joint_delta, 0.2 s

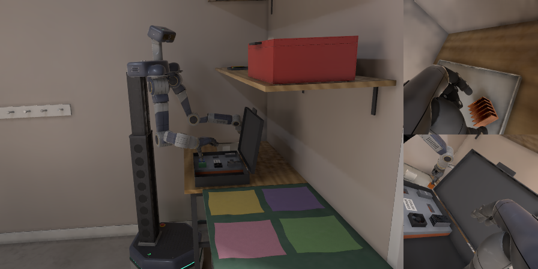R joints 57 9 1 89 70 -115 -92, 354 -302 203, 29 44 -85, 47 70 53, 96, tips 15 -12 123, 21 106 124, 4 106 125, -13 107 122, -28 104 102. L joints 2 28 5 54 -35 -61 62, 577 331 56, 0 0 -100, -54 -84 0, 36, tips 15 -11 124, 15 -82 126, 7 -43 74, -10 -41 66, -22 -39 59. Torso joints 740. Base. Camera 544 -1938 721, -13 96 -25, 99 12 -4

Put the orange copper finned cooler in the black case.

L502502498472492522517496t500498500i500502500m500500500r500500500l500500499 B500500500
